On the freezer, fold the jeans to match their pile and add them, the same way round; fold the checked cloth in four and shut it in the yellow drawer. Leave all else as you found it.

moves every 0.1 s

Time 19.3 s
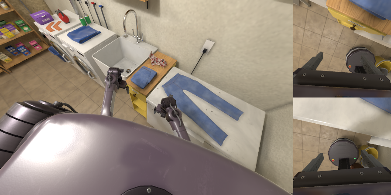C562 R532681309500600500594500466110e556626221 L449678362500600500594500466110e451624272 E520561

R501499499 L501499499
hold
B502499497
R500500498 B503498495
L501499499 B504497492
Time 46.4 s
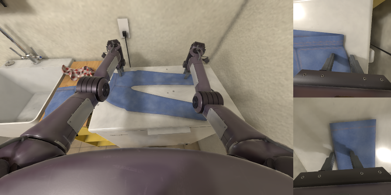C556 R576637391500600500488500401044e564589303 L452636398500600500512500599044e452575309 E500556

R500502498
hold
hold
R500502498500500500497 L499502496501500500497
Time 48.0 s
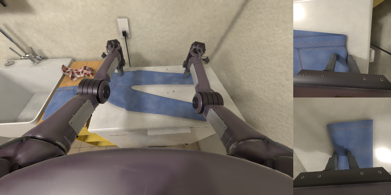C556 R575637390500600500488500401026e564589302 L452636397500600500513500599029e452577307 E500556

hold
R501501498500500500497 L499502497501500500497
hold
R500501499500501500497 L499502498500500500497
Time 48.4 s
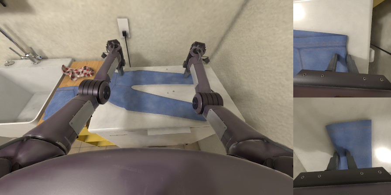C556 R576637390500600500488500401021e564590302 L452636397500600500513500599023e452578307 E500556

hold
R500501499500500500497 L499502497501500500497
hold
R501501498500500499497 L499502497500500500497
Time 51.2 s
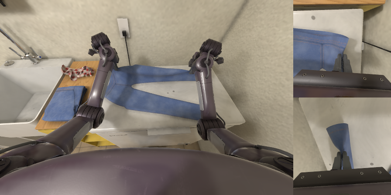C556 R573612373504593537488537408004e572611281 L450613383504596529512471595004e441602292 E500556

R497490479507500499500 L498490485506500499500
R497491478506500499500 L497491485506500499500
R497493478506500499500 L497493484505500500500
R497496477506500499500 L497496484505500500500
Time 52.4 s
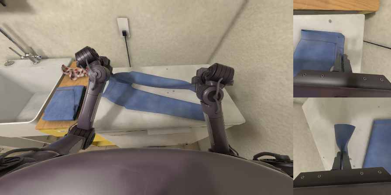C556 R569610345506585553490553416004e580622253 L447609363507587548512452587004e430615274 E500556

R497512479 L497505484502500500500
R497512480 L497506484502499500500
R497512479499500500500 L497507484
R497512479 L497508484
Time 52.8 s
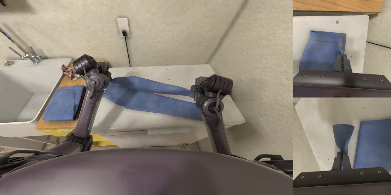C556 R568616336506585552490552415004e581623242 L446612357507586550511450586004e428619267 E500556

R497513479498500500500 L497510484
R497513479 L497512483
R497513479498501500500 L497513484
R497512479497500500500 L497513485
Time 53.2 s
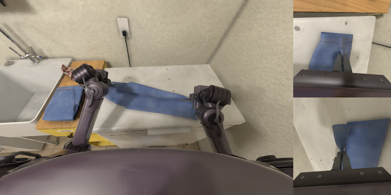C556 R566622327506587549489550414004e583622231 L445618350507586550511450586004e427622259 E500556

R497513479497500500500 L498515485
R497513480497500500500 L498516486
R498510484497500500500 L498513489
R499507489 L498509493
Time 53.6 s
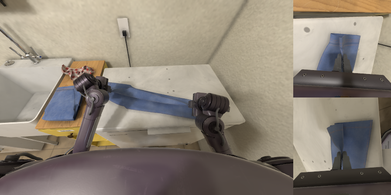C556 R565627320506589546489546412004e585620223 L444624345507586550511450586004e430624250 E500556

R499504494499500500500 L499505497
hold
L499499499
hold
hold
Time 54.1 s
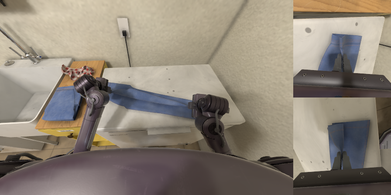C556 R565628319506589545489545412004e585620221 L444625345507587550511450586004e430625249 E500556

hold
L500500499
R500500499e498496498 Le505496498
Re495491495 Le510493496
Re492488493 L499500499e515490494
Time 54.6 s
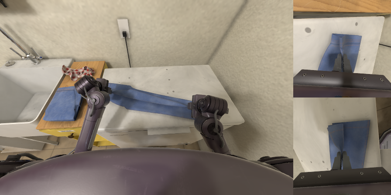C556 R565630319506589545489545411004e584620220 L444627345507586550511450586004e432625248 E500556

R500500499e489486491 Le519488492
Re486484490 Le522486492
Re484483490 Le525484492
Re483484491 L500500499e526484493
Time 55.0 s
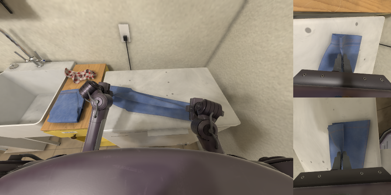C556 R565638319506589545489545411004e578621215 L444635345507587550511450586004e441627244 E500556

Re482485492 Le526484494
R500499499e484488494 L499499499e523486495
R500498499e488491496 Le517489497
Re494495499 L499498499
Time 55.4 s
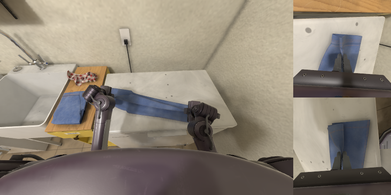C556 R565644319506589545489545411004e571621212 L444641345507587550511450586004e451627242 E500556

hold
hold
hold
hold
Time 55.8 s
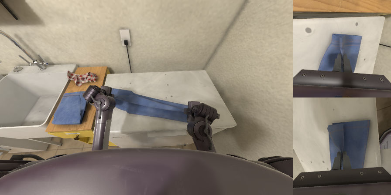C556 R565644319506589545489545412004e571621212 L444642345507587550511450586004e452627241 E500556

hold
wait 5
Re494500496
hold
Re490499495 L500499499
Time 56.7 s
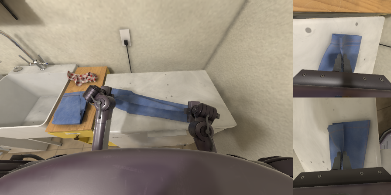C556 R565644319506589545489545411004e569621211 L444641345507587550511450586004e451627241 E500556

R500500498
R501501496502500500500 L499502498
R501501495503501500500 L498504498
R501503493505501499500 L497506497499500501500
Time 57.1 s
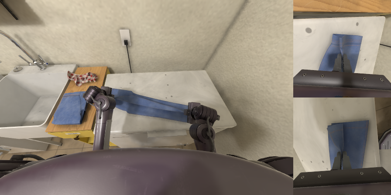C556 R565645318506588547489547412004e564620207 L444643345507586550511450586004e454627241 E500556

R501504492506500499500e483489476 L497508495498500501500
R501505491506500499500e476487475 L497509494
R501505491506500499500e471487479 L497509495499500500500
R501504493505501499500e475488485 L498507496
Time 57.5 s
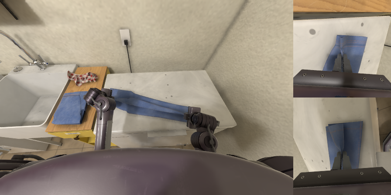C556 R565647315506584554489555417004e553615197 L443646343507588547512452587004e456626240 E500556

R501504495504501499500 L498505497
L498502499500499501500
hold
R502499499500500499500
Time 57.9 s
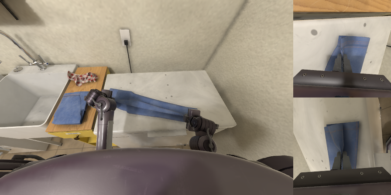C556 R565648314507582557489557419004e548612194 L443648342507588547511453587004e458626239 E500556

hold
L498499499
hold
hold
hold
